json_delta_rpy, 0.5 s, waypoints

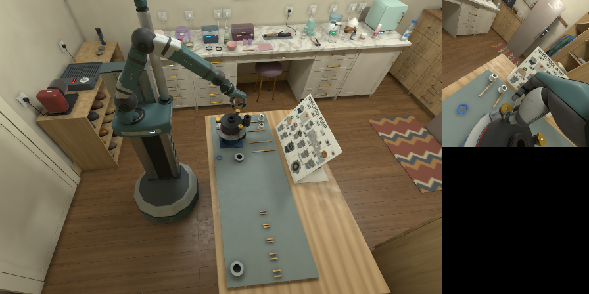R 48 586 1097, 0 0 -100, 1 100 0, 18, tips 15 24 125, 15 70 126, 6 44 74. Base. Camera 985 396 1921, -62 6 -78, 10 99 0

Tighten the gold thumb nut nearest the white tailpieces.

{"arm": {"position": {"x": -2.0, "y": 0.2, "z": -24.0}, "rotation": {"roll": 0.0, "pitch": -0.1, "yaw": -0.6}, "thumb": {"thumb_x": 0.0, "thumb_y": 0.3, "thumb_z": 0.3}, "index": {"index_x": -0.1, "index_y": -0.1, "index_z": 0.0}, "middle": {"middle_x": -0.8, "middle_y": -0.4, "middle_z": 0.4}}}
